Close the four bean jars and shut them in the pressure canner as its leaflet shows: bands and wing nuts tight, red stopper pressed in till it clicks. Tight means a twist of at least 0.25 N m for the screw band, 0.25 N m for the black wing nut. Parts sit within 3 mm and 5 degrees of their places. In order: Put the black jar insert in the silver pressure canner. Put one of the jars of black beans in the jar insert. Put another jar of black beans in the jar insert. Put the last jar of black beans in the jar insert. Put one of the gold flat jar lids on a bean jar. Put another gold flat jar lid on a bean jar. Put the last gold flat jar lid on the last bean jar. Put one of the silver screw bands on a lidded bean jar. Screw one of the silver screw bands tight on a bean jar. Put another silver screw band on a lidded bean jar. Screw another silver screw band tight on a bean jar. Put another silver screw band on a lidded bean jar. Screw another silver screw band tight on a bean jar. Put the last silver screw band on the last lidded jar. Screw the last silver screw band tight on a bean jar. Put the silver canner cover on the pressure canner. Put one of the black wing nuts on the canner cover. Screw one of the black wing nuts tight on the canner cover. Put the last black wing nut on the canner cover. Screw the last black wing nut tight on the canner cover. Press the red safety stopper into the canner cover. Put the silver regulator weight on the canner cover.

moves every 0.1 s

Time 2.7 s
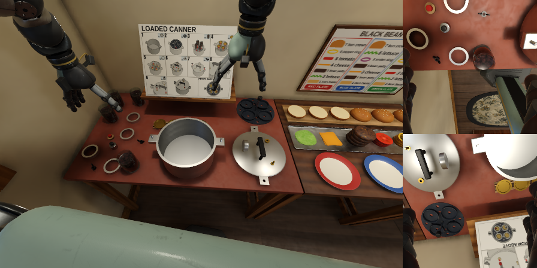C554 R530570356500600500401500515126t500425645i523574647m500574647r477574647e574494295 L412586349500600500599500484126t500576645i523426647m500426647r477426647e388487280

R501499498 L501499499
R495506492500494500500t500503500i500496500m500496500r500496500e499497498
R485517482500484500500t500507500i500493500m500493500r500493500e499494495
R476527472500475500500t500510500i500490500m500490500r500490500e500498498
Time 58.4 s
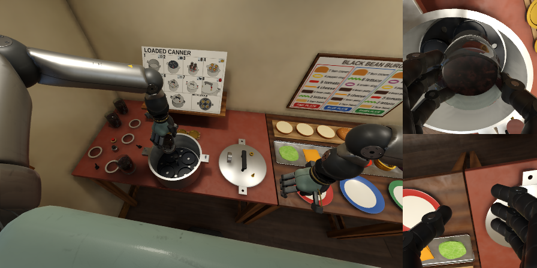C554 R585640294500600501402499521046t500470645i523532647m500532647r477533647e640537256 L461644353500600500562501579060t500539645i523462647m500461647r477476645e404536323

L500537498e509522506
Re499499502 L499531498e507519505
Re499500502 L499523498e506514503
L500511499
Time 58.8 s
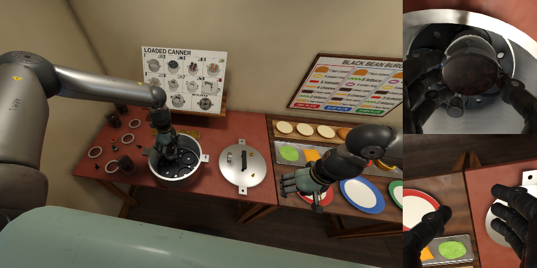C554 R585640294500600501402499521046t500470645i523532647m500532647r477533647e640537256 L461659352500600500562500579060t500539645i523462647m500461647r477476645e407544325

L500501499
hold
hold
L499498499
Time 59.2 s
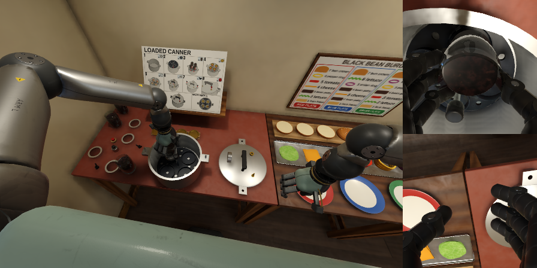C554 R585640294500600501402499521046t500470645i523532647m500532647r477533647e640537256 L462660353500600500562500579060t500539645i523462647m500461647r477476645e408544325

hold
L499499499
L499501500
L500503500
L500503499
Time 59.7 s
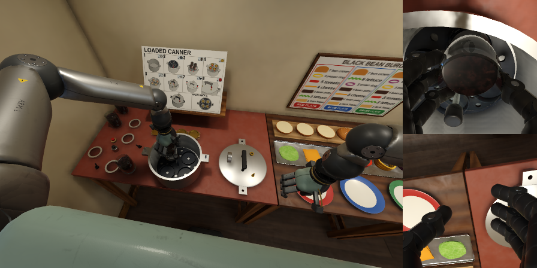C554 R585640294500600501402499521046t500470645i523532647m500532647r477533647e640537256 L461661353500600500562500579060t500539645i523462647m500461647r477476645e408545325

L500503499
L500503499
L500503499
L499503499
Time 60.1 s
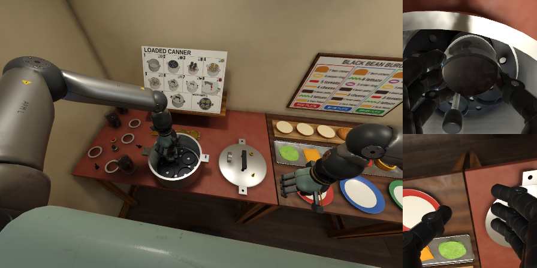C554 R585640294500600501402499521046t500470645i523532647m500532647r477533647e640537256 L461663353500600500562500579060t500539645i523462647m500461647r477476645e408546325

L500503499
L500503499
L499498499
hold
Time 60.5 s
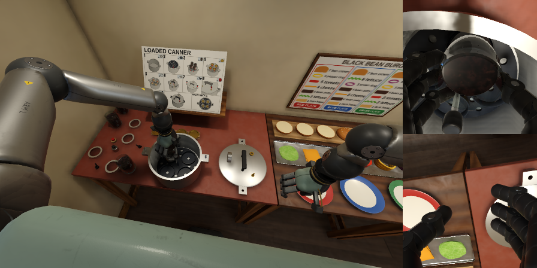C554 R585640294500600501402499521046t500470645i523532647m500532647r477533647e640537256 L461664353500600500562500579060t500539645i523462647m500461647r477476645e409547326

hold
hold
hold
hold
L500500499t500485498i500511499m500512499r500502499
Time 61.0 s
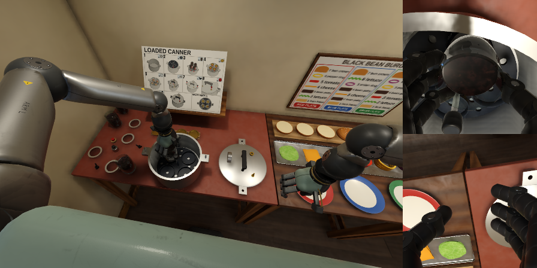C554 R585640294500600501402499521046t500470645i523532647m500532647r477533647e640537256 L461664353500600500562500579060t500539645i523462646m500461647r477476645e409547325

Lt500497500i500502500m500502500r500501500
Lt500501500i500499500m500499500r500499500
hold
Li500499500m500499500r500498500
L499500499t500501500i500499500m500499500
Lt500504500i500496500m500496500r500495500
Lt500508500i500492500m500492500r500488501
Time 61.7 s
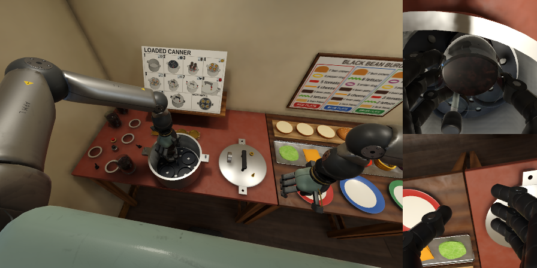C554 R585640294500600501402499521046t500470645i523532647m500532647r477533647e640537256 L461664353500600500562500579066t500542645i523459647m500458647r477473645e409547325

Li500493500m500493500r500484502
Lt500504500i500497500m500497500r500485501
Lt500501500i500501500m500501500
L499499498m500502500r500495500
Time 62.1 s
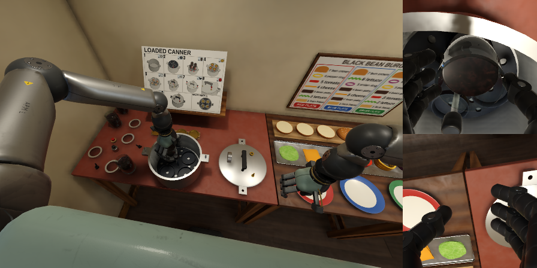C554 R585640294500600501402499521046t500470645i523532647m500532647r477533647e640537256 L461664353500600500562500579077t500547645i523454647m500452647r477457646e409547325

Lt500499500m500503500
Lm500502500
hold
hold
L500482499t500504500i500496500m500496500r500496500
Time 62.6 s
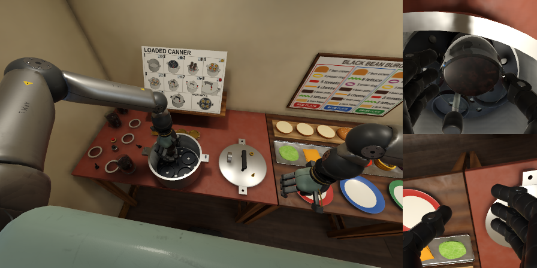C554 R585640294500600501402499521046t500470645i523532647m500532647r477533647e640537256 L461664353500600500562500579075t500547645i523455647m500455647r477455647e408547325

L499463499
L495450498500501500500
L488447496500502500500
L471458492500506500500
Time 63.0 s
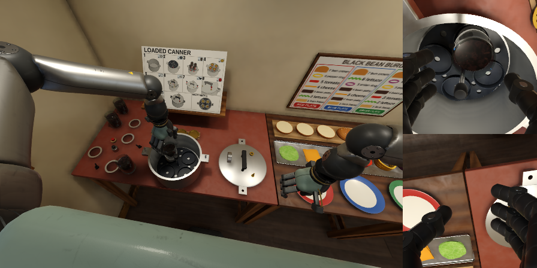C554 R585640294499600501402499521046t500470645i523532647m500532647r477533647e640537256 L459644352500600501563499578081t500550645i523451647m500451647r477452647e402536321

L454476488499511500500e463484475
L444493486499513500500e461493471
L442504486500513500500e458508467
L443509485500513500500e458517464
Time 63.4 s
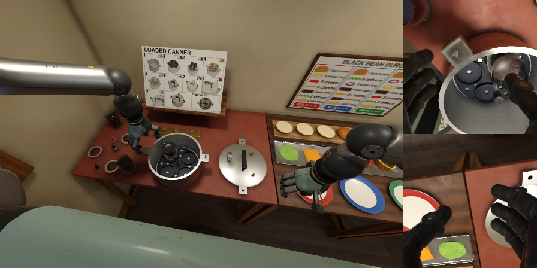C554 R585640294499600501402499521046t500470645i523532647m500532647r477533647e640537256 L440639348500600500574500567082t500551645i523451647m500451647r477452647e383534308

L443510485499513500500
L444512485499513500500e468516463
L448515486500512500500e473518464
L462519489501509500500e483515475
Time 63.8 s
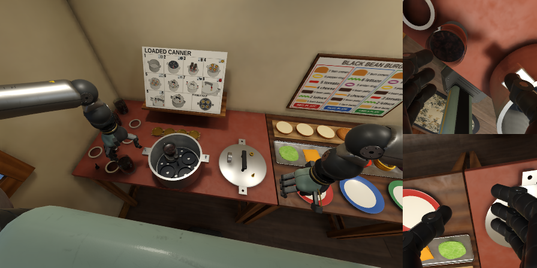C554 R585640294500600501402499521046t500470645i523532647m500532647r477533647e641537256 L412646341501600500587499549082t500551645i523451647m500451647r477452647e369542291

L478521493500506501500e492513490
L491513497
L498504499
L501499500501500500500
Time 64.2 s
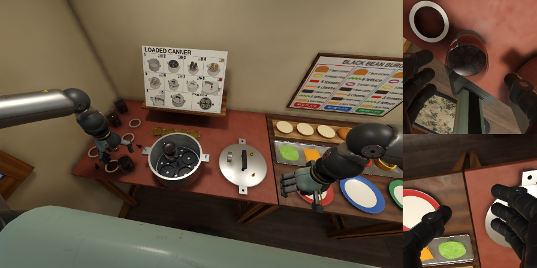C554 R585640294500600501402500521046t500470645i523532647m500532647r477533647e641537256 L406651339500600499590500544082t500551645i523451647m500451647r477452647e367545288

hold
hold
hold
hold
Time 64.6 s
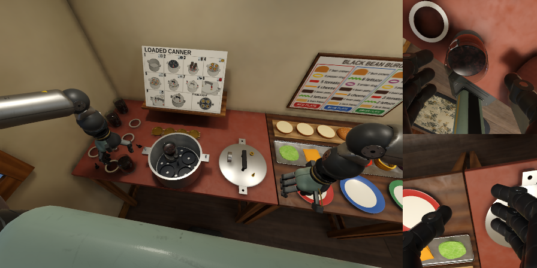C554 R585640294500600501402500521046t500470645i523532647m500532647r477533647e641537256 L406651339500600500590500544082t500551645i523451647m500451647r477452647e367545288

L501499500
L502499500
hold
hold
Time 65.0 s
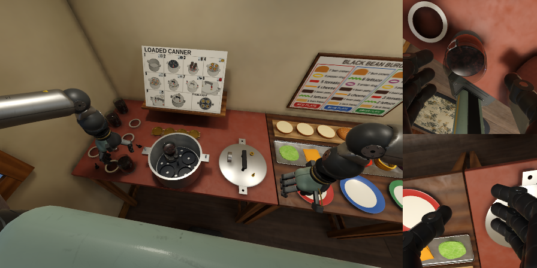C554 R585640294500600501402500521046t500470645i523532647m500532647r477533647e640537256 L407651340500600500590500544082t500551645i523451647m500451647r477452647e367545288

hold
L498510495
L497521492
L498525494
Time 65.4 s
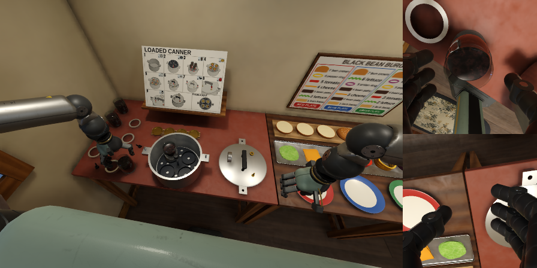C554 R585640294500600501402499521046t500470645i523532647m500532647r477533647e640537256 L406657338500600500590500544082t500551645i523451647m500451647r477452647e367546288

L499522498
L500513499
hold
hold
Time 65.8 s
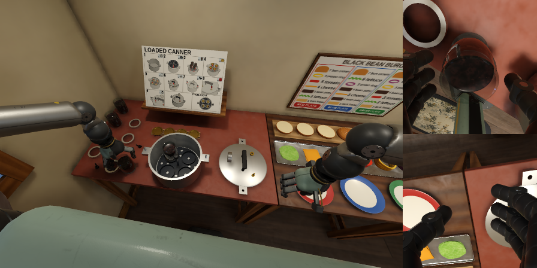C554 R585640294500600501402500521046t500470645i523532647m500532647r477533647e640537256 L406662338500600500590500544082t500551645i523451647m500451647r477452647e368548290

hold
hold
L500500499t500496500i500502500m500501500r500502500
L500501499t500493500i500505500m500505500r500505500
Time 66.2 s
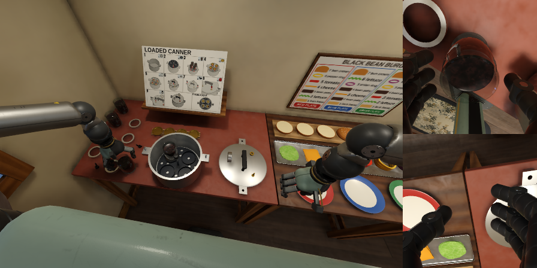C554 R585640294500600501402500521046t500470645i523532647m500532647r477533647e640537256 L406663338500600500590500544080t500549645i523452647m500451647r477452647e368548290

Lt500490500i500508500m500508500r500509500
Lt500490500i500511500m500511500r500511500
Lt500492500i500512500m500512500r500512500
Lt500493500i500511500m500512500r500510500
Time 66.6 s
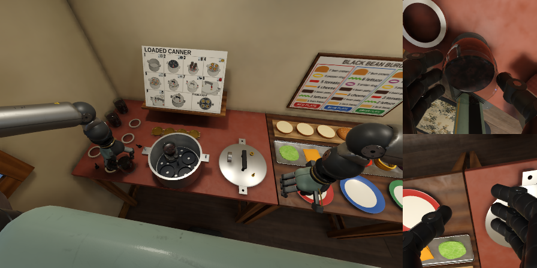C554 R585640294500600501402500521046t500470645i523532647m500532647r477533647e640537256 L406663338500600500590500544062t500541645i523463647m500461647r477464647e368548290

Lt500501500i500505500m500499500r500505500
Lt500500499i500501500m500500499r500500501
Lt500490498i500503499m500505499r500503499
Lt500480496i500508498m500512498r500508498
Lt500473494i500513497m500515498r500513497
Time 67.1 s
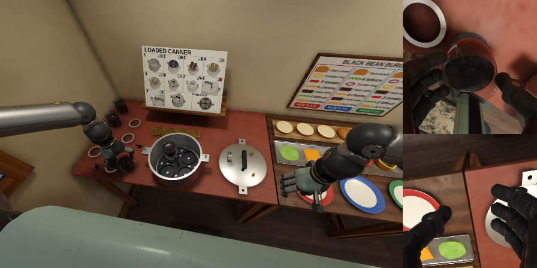C554 R585640294500600501402500521046t500470645i523532647m500532647r477533647e640537256 L406663338500600500590500544060t500539644i523467646m500461646r477469646e368548290

Lm500516498r500510498
Lt500474494i500514498m500518498r500511498
hold
L499499499
Li500514497
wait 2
L500481498
L502462498
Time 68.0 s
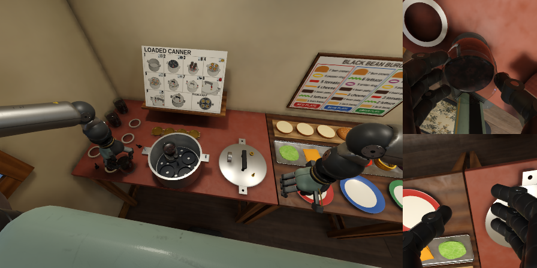C554 R585640294500600500402500521046t500470645i523532647m500532647r477533647e640537256 L405660337500600500590500544059t500538644i523467647m500461647r477470646e367547288

L508448498
L515442497
L524442496
L532448495499501500500
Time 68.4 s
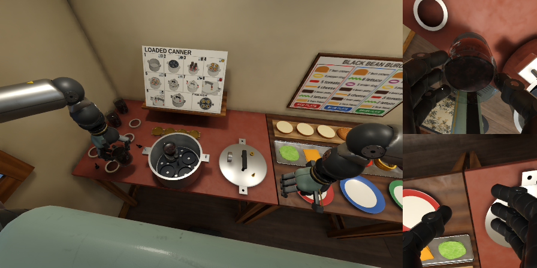C554 R585639294500600501402500521046t500470645i523532647m500532647r477533647e641537256 L412637337501600501590499544059t500538644i523467647m500461647r477470646e365543285

L542455494499502500500e513475521
L548463493e522466529
L553470492500502501500e526464532
L555478490e534468535
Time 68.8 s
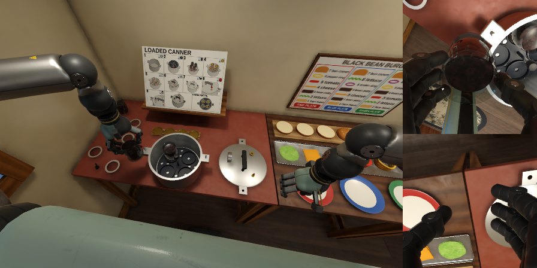C554 R585640294500600500402500521046t500470645i523532647m500532647r477533647e641537256 L432621334500600500591500542059t500538644i523467647m500461647r477470646e373530295

L557484490e537475536
L559488491500502499500e542481536
L559490491e547475532
L558491491500502499500e552475529
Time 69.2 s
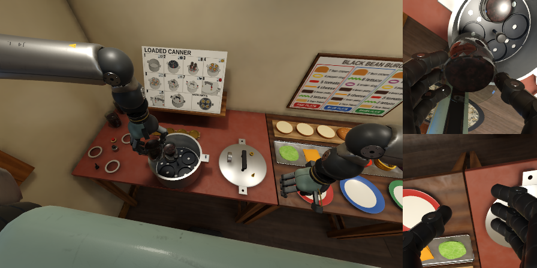C554 R585640294500600500402500521046t500470645i523532647m500532647r477533647e640537256 L457616330500600500592500540059t500538644i523467647m500461647r477470646e391519310

L556499490e552487528
L551510491500501500500e550501528
L534521494e537511522
L515525497500501499500e519515513
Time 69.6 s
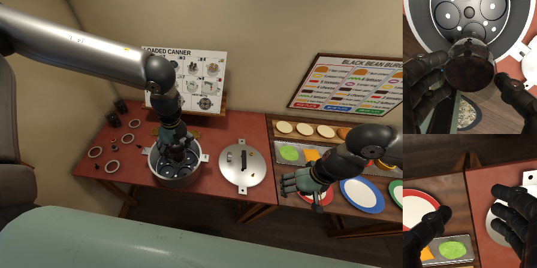C554 R585640294499600501402499521046t500470645i523532647m500532647r477533647e640537256 L478621327499600500592501539059t500538644i523467647m500461647r477470646e411518322

L503516498e506511506
L497504499e501503501
hold
hold
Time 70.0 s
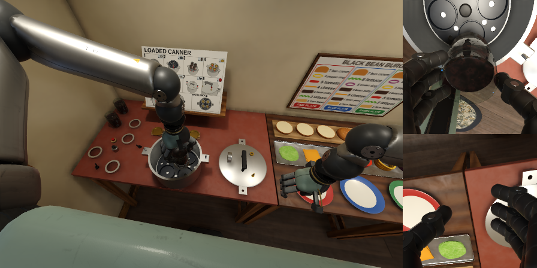C554 R585640294500600501402500521046t500470645i523532647m500532647r477533647e640537256 L479626327500600500593500538059t500538644i523467647m500461647r477470646e414521323

L502510500
L503525501
L501534501
L499538500
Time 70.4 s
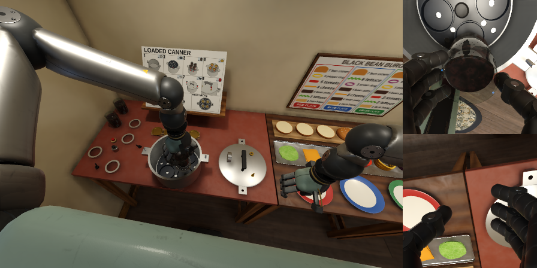C554 R585640294499600501402499521046t500470645i523532647m500532647r477533647e640537256 L480635328500600500593500538059t500538644i523467647m500461647r477470646e416527326

L499539498
L499538498e508524506
L499531498e508521504
L499523498e506516503
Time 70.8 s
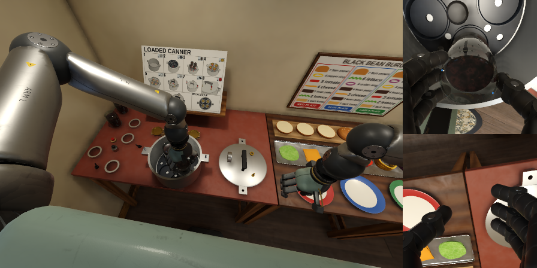C554 R585639294500600501402499521046t500470645i523532647m500532647r477533647e640537256 L480651327500600500593500538059t500538644i523467647m500461647r477470646e419537329

L499511499e505507502
Lt500476494m500517497r500510498e503501501
hold
hold
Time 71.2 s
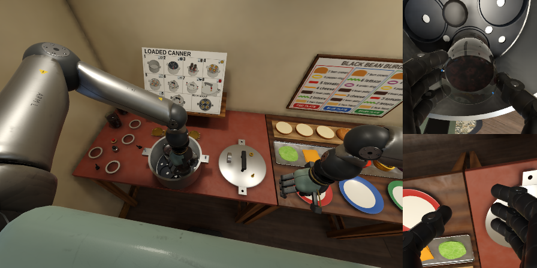C554 R585642294499600501402499521046t500470645i523532647m500532647r477533647e640537256 L480657327500600500593500538059t500538644i523467647m500461647r477470646e420541329

L499498499
L499500500
L498502500
L498503499
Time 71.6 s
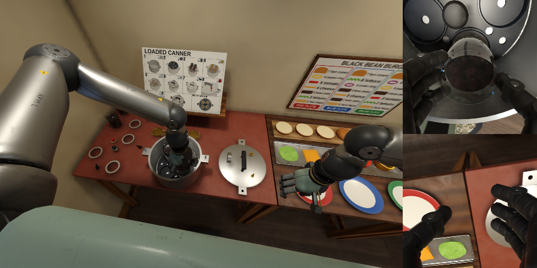C554 R585641294500600501402499521046t500470645i523532647m500532647r477533647e640537256 L480658328500600500593500538059t500538644i523467647m500461647r477470646e420542329

L499503499
L499503499
L499504499
L499504499
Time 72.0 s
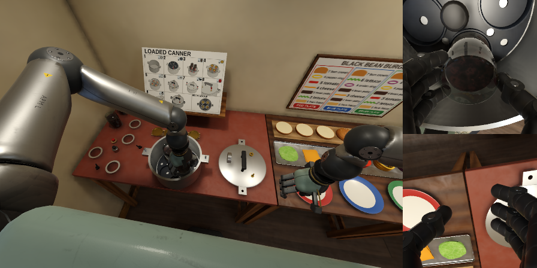C554 R585641294500600501402499521046t500470645i523532647m500532647r477533647e640537256 L480660328500600500593500538059t500538644i523467647m500461647r477470646e420543329

L500503499
L500503499
L499503499e497508499
L499498499e501499500
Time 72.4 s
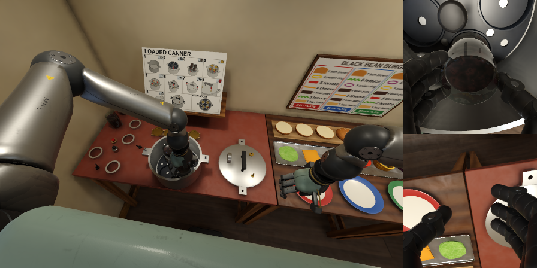C554 R585641294500600501402499521046t500470645i523532647m500532647r477533647e640537257 L480661328500600500593500538059t500538644i523467646m500462647r477470646e420545330

Le503497501
hold
hold
hold
hold
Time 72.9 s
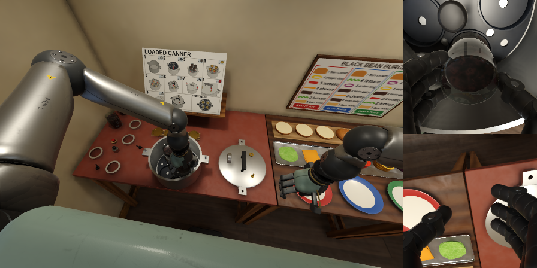C554 R585642294500600501402499521046t500470645i523532647m500532647r477533647e640538257 L480662328500600500593500538059t500538644i523467647m500462647r477470646e421545329

L498500499t500486498i500507499m500510499r500505499
Lt500499500i500501500m500501500r500501500
L499500499t500501500i500499500m500499500r500499500
hold
Lt500500499i500499500m500499500r500499500
Lt500501500i500499500m500499500r500499500
Lt500504500i500495500m500495500r500495500
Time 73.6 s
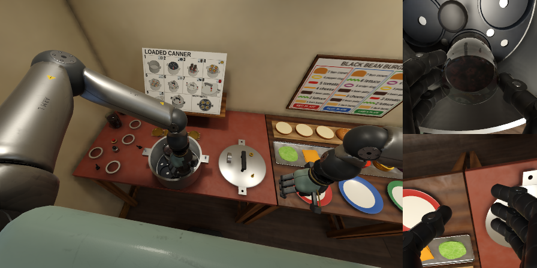C554 R585642294500600501402499521046t500470645i523532647m500532647r477533647e640538257 L480662328500600500593500538064t500541644i523465647m500460647r477469646e421545330

L499500499t500508500i500488500m500492500r500486500
Lt500508500i500490500m500493500r500486500
Lt500504500m500497500r500490500
hold
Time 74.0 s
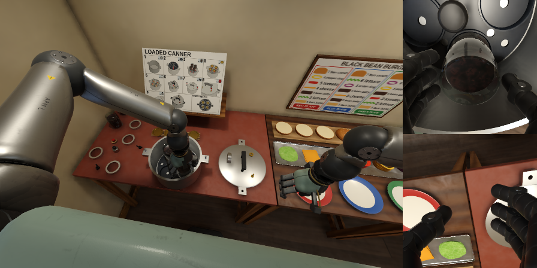C554 R585642294500600501402499521046t500470645i523532647m500532647r477533647e640538257 L480662328500600500593500538077t500548644i523456647m500453647r477456646e421545330

L498500499m500502500
hold
hold
hold
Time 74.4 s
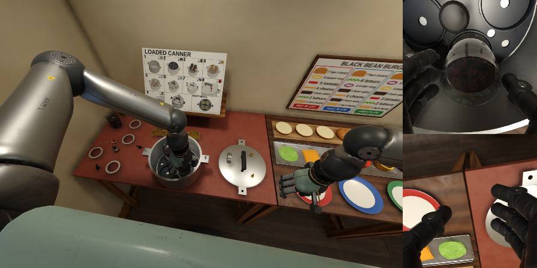C554 R585642294500600501402499521046t500470645i523532647m500532647r477533647e640538257 L480663328500600500593500538076t500547644i523455647m500454647r477455646e420545329

L499481499t500503501i500496500m500497500r500497501
L499464499500497500500
L498464499500485500500r500497500
L495473499500472500500
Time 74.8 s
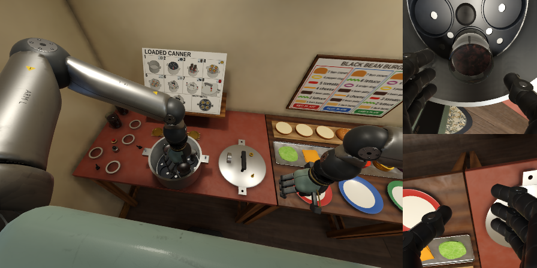C554 R585642294500600501402499521046t500470645i523532647m500532647r477533647e640538257 L479650328500600500585500552081t500550645i523452647m500452647r477452647e417539328

L493485499500465500500t500501500e490495496
L493494500500462500500e492500497
L493498499499461500500e494503498
L494498499500461500500e492505498
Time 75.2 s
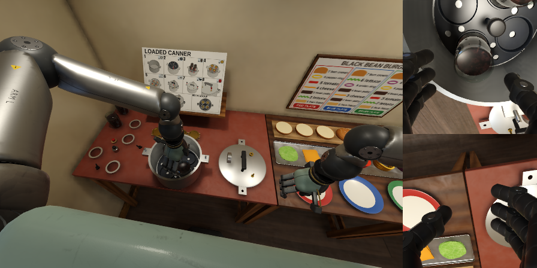C554 R585642294500600501402499521046t500470645i523532647m500532647r477533647e640538256 L476647328500600500543500590081t500551645i523451647m500452647r477451647e413538327

L493498499500461500500e492506497
L493498499500461500500e491506497
L494497499500461500500e495503498
L493498499500460500500e493505497
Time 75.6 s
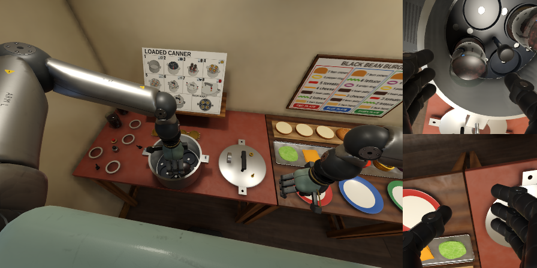C554 R585642294500600501402499521046t500470645i523532647m500532647r477533647e640538257 L474646328500600500484500599081t500551645i523451647m500452647r477451647e409540325

L493499499500461500500e493505497
L493498499500461501500
L494497499500461501500
L494499499500461500500
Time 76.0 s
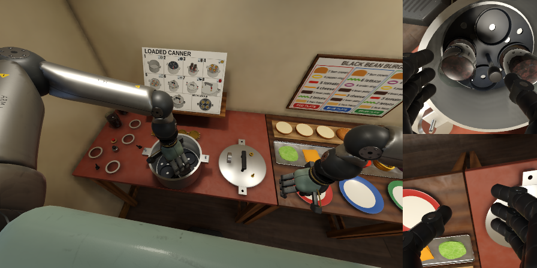C554 R585641294500600501402499521046t500470645i523532647m500532647r477533647e640537257 L471645328500600500431500572081t500551645i523451647m500452647r477451647e406541324

L493498499501461500500
L492498499500461500500
L491497499500461500500e492500496
L490497499500461500500
